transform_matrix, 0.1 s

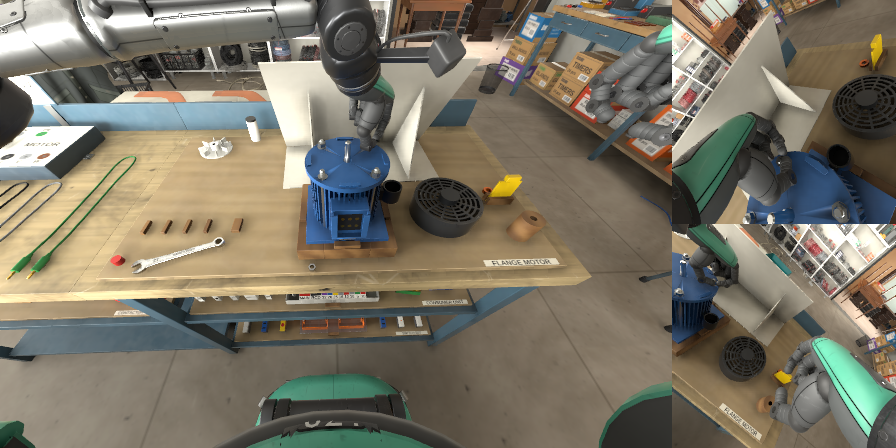R 377 -333 276, 0 1 -100, 98 17 1, 11, tips 17 29 106, 17 66 108, 6 43 74, -10 41 66, -21 39 60. L 512 -81 179, 1 1 -100, -87 49 0, 0, tips 20 -37 106, 20 -55 107, 6 -44 69, -10 -40 61, -21 -39 55. Base. Head -2 43. Camera 144 -4 410, 63 -2 -78, -3 -100 0
right matrix: -0.174 0.985 0.004 0.377 0.985 0.174 0.008 -0.333 0.007 0.005 -1.000 0.276; gripper: 0.011; thumb: 0.017 0.029 0.106; index: 0.017 0.066 0.108; middle: 0.006 0.043 0.074; ring: -0.010 0.041 0.066; little: -0.021 0.039 0.060
left matrix: -0.493 -0.870 0.006 0.512 -0.870 0.493 0.010 -0.081 -0.012 0.000 -1.000 0.179; gripper: 0.000; thumb: 0.020 -0.037 0.106; index: 0.020 -0.055 0.107; middle: 0.006 -0.044 0.069; ring: -0.010 -0.040 0.061; little: -0.021 -0.039 0.055
base: 0.000 0.000 0.000
head: -0.034 0.749

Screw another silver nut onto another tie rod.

right matrix: -0.174 0.985 0.003 0.378 0.985 0.174 0.006 -0.331 0.005 0.004 -1.000 0.276; index: 0.017 0.065 0.108; ring: -0.010 0.041 0.065
left matrix: -0.819 -0.573 0.007 0.518 -0.573 0.819 -0.001 -0.077 -0.005 -0.005 -1.000 0.181; thumb: 0.020 -0.051 0.097; index: 0.021 -0.044 0.100; middle: 0.007 -0.044 0.066; ring: -0.010 -0.040 0.059; little: -0.021 -0.039 0.054
